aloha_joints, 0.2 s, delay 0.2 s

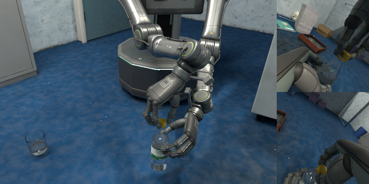R joints 56 -9 50 -36 -101 84, 785 -124 279, -1 0 -100, 34 -94 -1, 27, tips 18 31 148, 28 72 149, 8 80 149, -12 48 78, -25 46 71. L joints 36 -10 42 66 -23 -5, 779 -115 177, 16 -89 -42, -98 -17 -1, 49, tips 17 -24 148, 25 -91 149, 5 -91 148, -15 -86 144, -32 -90 130. Torso joints 171. Camera 1418 -242 772, -86 5 -51, 6 100 0
[0.637, -0.180, 0.730, 1.160, -0.394, -0.081, 0.43, 0.017, -0.024, 0.148, 0.025, -0.091, 0.149, 0.005, -0.091, 0.148, -0.015, -0.086, 0.144, -0.032, -0.090, 0.130, 0.977, -0.150, 0.872, -0.621, -1.761, 1.468, 0.24, 0.018, 0.031, 0.148, 0.028, 0.072, 0.149, 0.008, 0.080, 0.149, -0.012, 0.048, 0.078, -0.025, 0.046, 0.071, 0.171]

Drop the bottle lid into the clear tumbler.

[0.637, -0.180, 0.731, 1.158, -0.395, -0.078, 0.30, 0.021, -0.054, 0.140, 0.025, -0.073, 0.146, 0.005, -0.083, 0.146, -0.015, -0.082, 0.143, -0.033, -0.090, 0.130, 0.768, -0.136, 1.269, -0.491, -1.529, 0.756, 0.06, 0.020, 0.051, 0.143, 0.026, 0.064, 0.146, 0.007, 0.071, 0.146, -0.012, 0.048, 0.074, -0.024, 0.046, 0.068, 0.171]
